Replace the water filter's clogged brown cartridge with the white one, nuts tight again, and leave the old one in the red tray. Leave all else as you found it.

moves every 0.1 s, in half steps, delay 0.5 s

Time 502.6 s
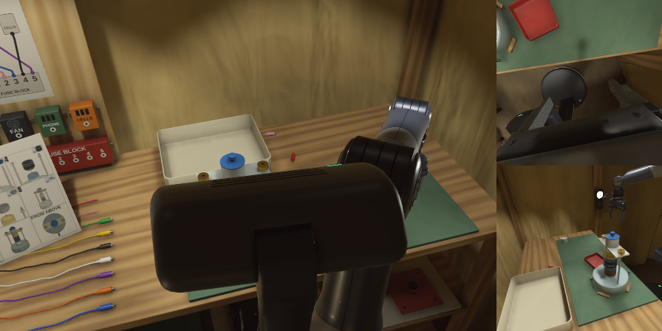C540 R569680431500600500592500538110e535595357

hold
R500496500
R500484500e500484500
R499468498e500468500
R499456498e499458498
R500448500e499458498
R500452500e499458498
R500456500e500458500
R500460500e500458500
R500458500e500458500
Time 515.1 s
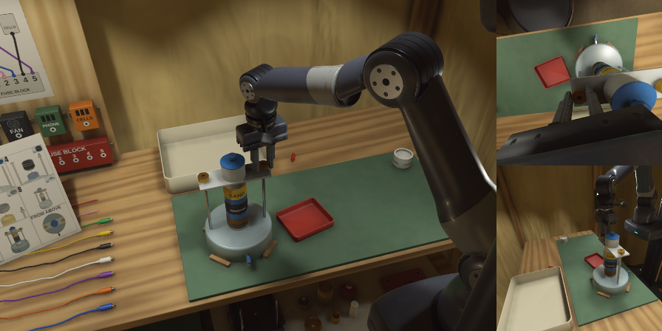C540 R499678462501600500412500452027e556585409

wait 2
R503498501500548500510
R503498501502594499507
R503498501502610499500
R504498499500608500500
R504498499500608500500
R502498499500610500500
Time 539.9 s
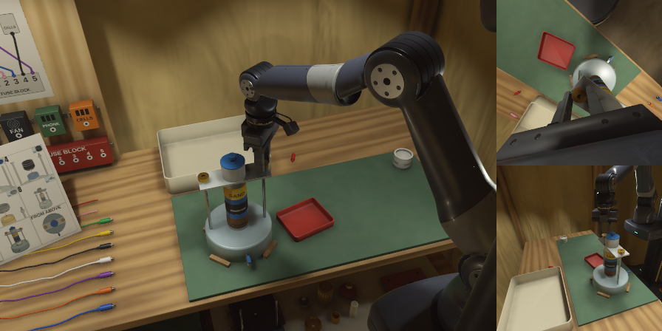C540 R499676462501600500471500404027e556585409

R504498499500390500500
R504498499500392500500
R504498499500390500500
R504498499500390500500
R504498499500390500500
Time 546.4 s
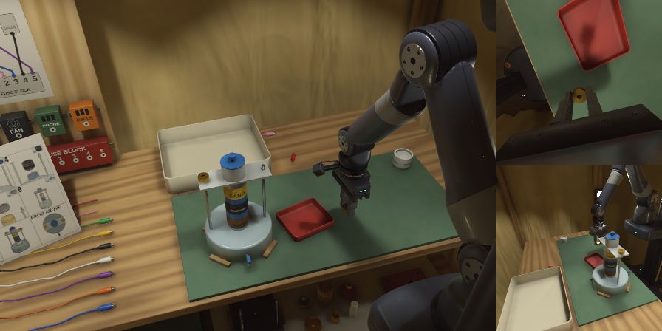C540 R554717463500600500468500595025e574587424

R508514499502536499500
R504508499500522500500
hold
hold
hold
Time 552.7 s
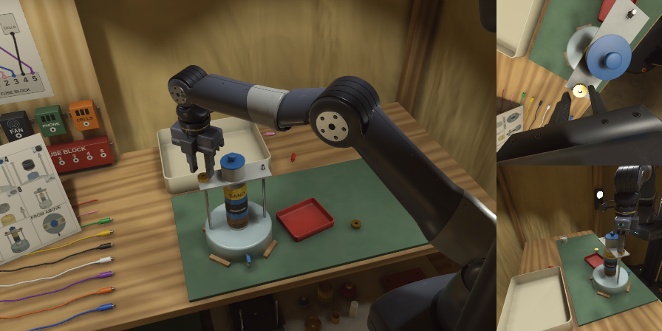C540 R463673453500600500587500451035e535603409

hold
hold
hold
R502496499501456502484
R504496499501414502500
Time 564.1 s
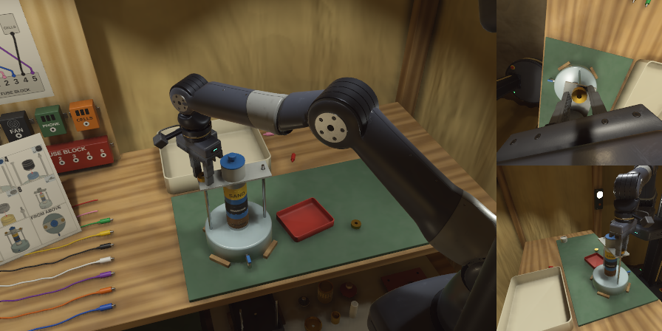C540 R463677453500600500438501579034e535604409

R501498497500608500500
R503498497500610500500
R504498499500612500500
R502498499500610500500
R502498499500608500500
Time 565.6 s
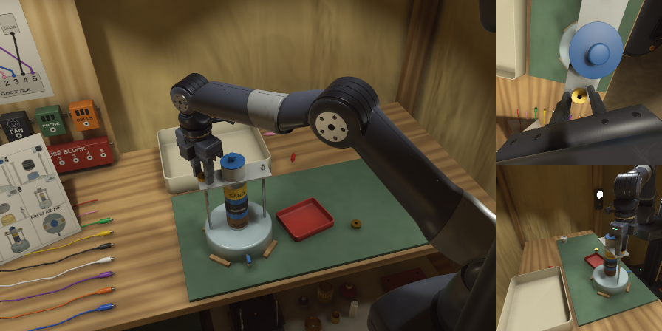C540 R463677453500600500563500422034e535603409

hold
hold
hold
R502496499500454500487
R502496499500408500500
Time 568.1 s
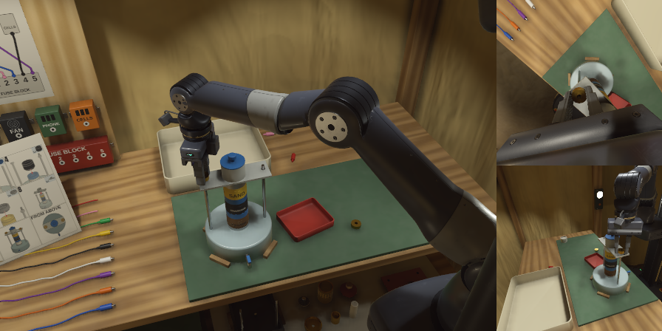C540 R463677453500600500521500598027e535603409

R504498501500392500500
R504498501500390500500
R504498501502390499500
R504498501502390499500
R504498501500390500500
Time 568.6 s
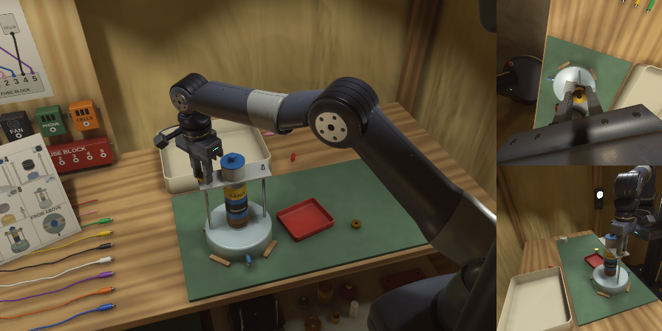C540 R463677452500600500420500560027e535603409

R503498501500400500500
R502498499500436500500
hold
hold
hold
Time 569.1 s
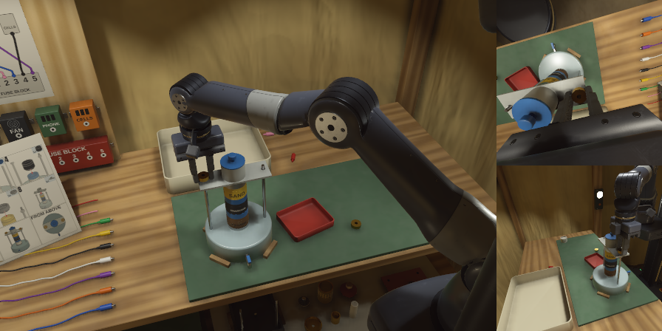C540 R463677452500600500404500470027e535603409

R503498501501546502510
R503498501501592502508
R504498499500608500500
R503498497500610500500
R501498497500610500500
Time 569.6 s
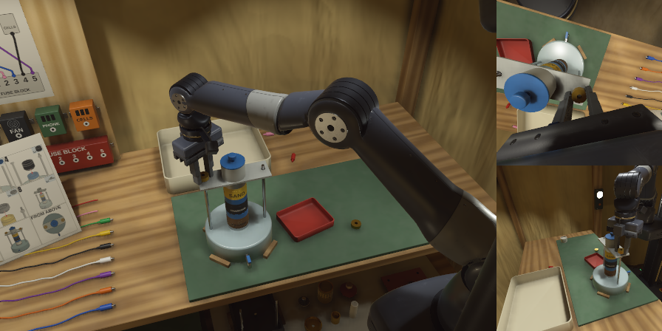C540 R463677452501600500429500429027e535604409

R502498499500610500500
R502498499500610500500
R504498499500610500500
R503498497500608500500
R501498497500610500500
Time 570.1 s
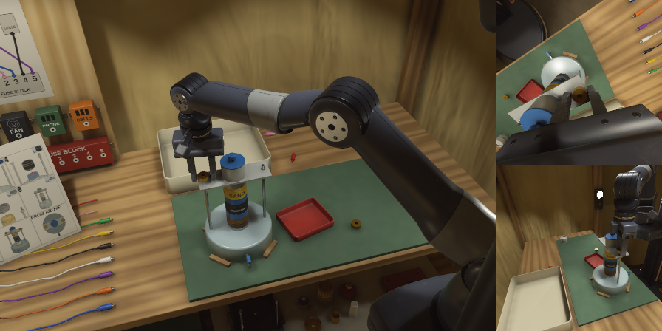C540 R463677453500600500400500507035e535603409

R502498499500610500500
R504498499500608500500
R504498499500610500500
R502498499500610500500
R502498499500610500500
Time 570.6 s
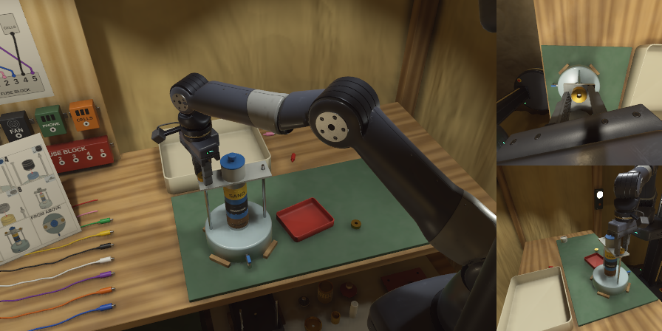C540 R463677453500600500456500590035e535603409

R502498499501610502500
R503498497501608502500
R503498497500608500500
R502498499500610500500
R502498499500610500500
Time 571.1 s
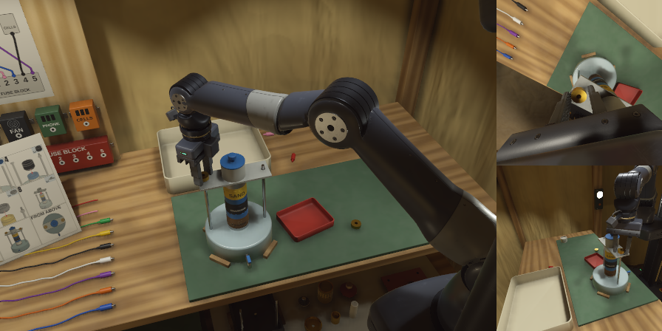C540 R463677453501600500556500583035e535604409

R504498499501610502500
R504498499501610502500
R502496499500610500500
R502498499500610500500
R502500499500610500500
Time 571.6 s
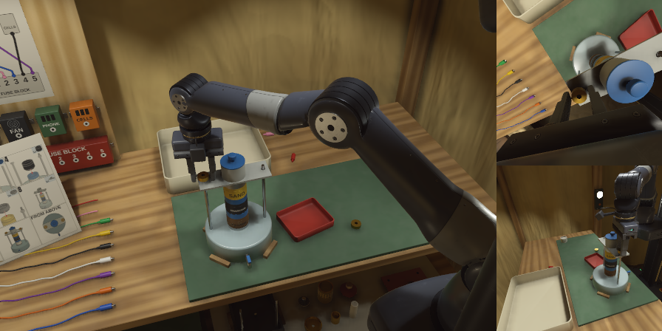C540 R463677453500600500600500494035e535603409

R503498497501608502500
R503498497501608502500
R502496499500602500500
R502498499500562500500
R502498499500522500500
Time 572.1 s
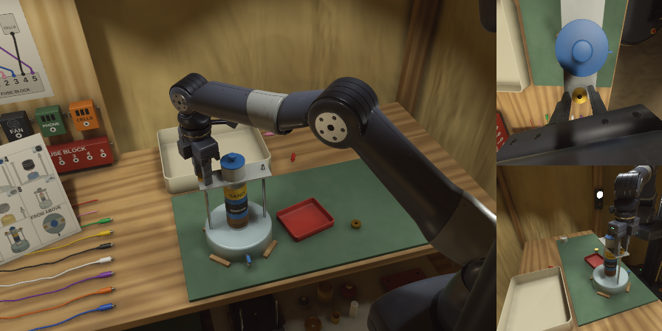C540 R463677453500600500554500416035e535603409

R504496499500504500500
hold
hold
R501498497500452500487
R501498497500406500500
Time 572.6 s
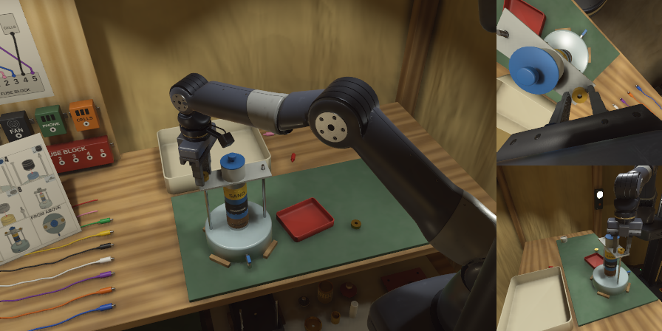C540 R463677453500600500468500405035e535603409

R502498499500392500500
R502498499501392502500
R502498499501390502500
R504498499500392500495
R504498499500390500500
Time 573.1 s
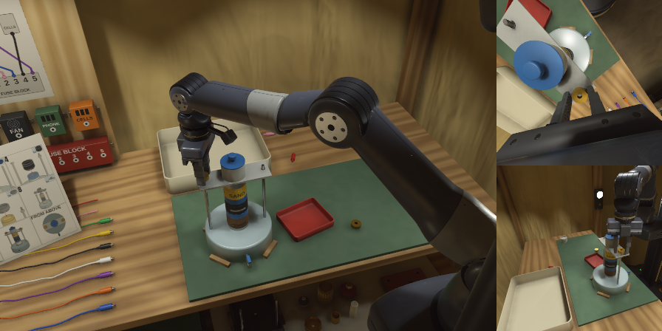C540 R463677453500600500492500400028e535603409

R504498499500390500500
R504498499500392500500
R504498499500390500500
R504498499500390500500
R504498499500392500500
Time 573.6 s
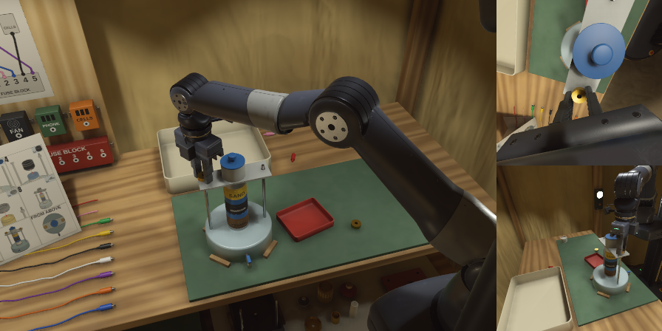C540 R463677453500600500581500442025e535603409

R504498499500390500500
R504498499500390500500
R504498499500390500500
R504498499500390500500
R504498499500392500500
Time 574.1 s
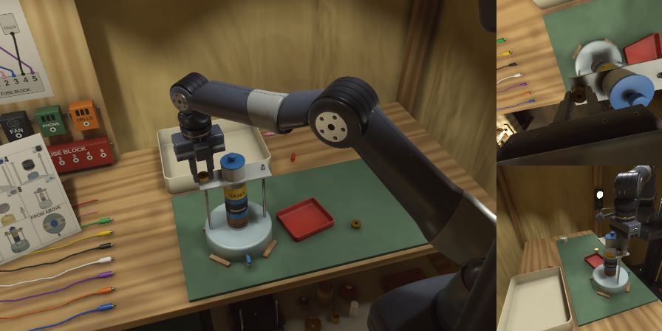C540 R463677453500600500591500541025e535603409

R504498499500390500500
R504498499500390500500
R504498499500390500500
R504498499500390500500
R504498499500390500500
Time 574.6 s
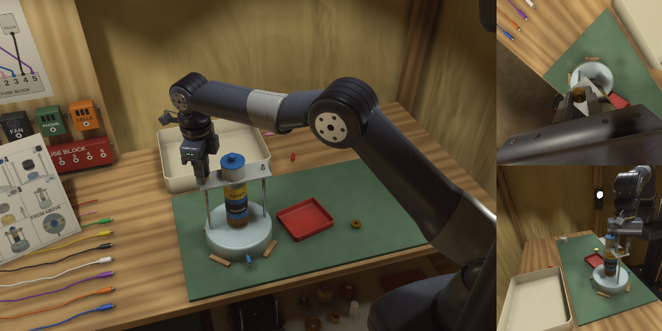C540 R463676453500600500521500598025e535603409

R504498499500390500500
R504498499500390500500
R504498501500390500500
R504498501500392500500
R504498499500392500500
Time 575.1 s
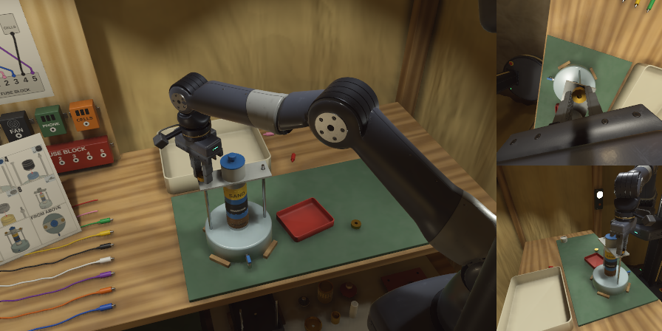C540 R463676453500600500420501560025e535604409

R504498499500398500500
R504498499500436500500
R504498499500478500500
hold
hold
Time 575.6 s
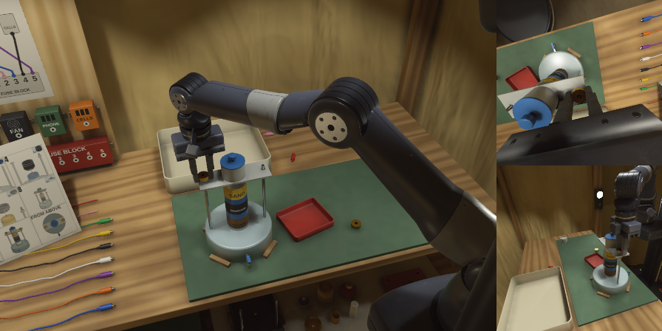C540 R463676453500600500408500461025e535603409

R502498499500546500510
R502498499500592500509
R504498499500606500500
R504498499500608500500
R502498499500610500500
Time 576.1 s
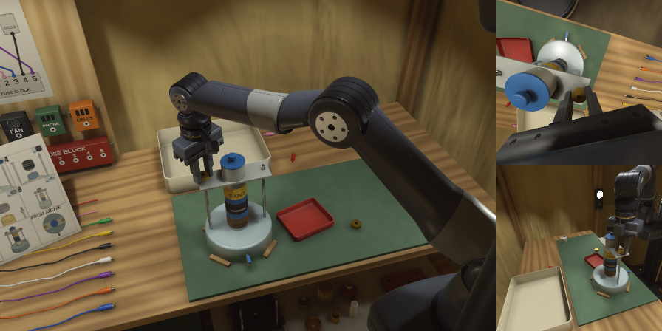C540 R463676453500600500430500429025e535603409

R502498499500608500500
R501498497500606500500
R503498497500606500500
R503498497500608500500
R502496499500608500500
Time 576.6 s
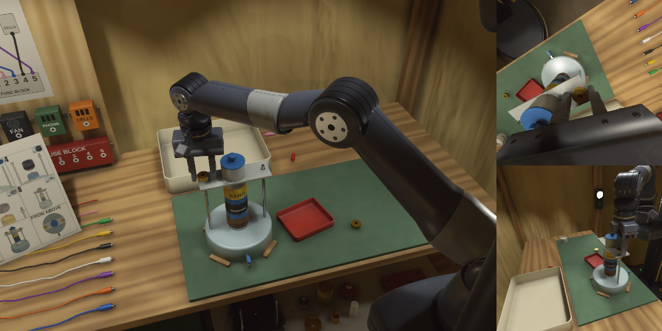C540 R463676453501600500400501506034e535603409

R502498499500608500500
R504498499500606500500
R504498499500608500500
R502498499500608500500
R502498499500608500500
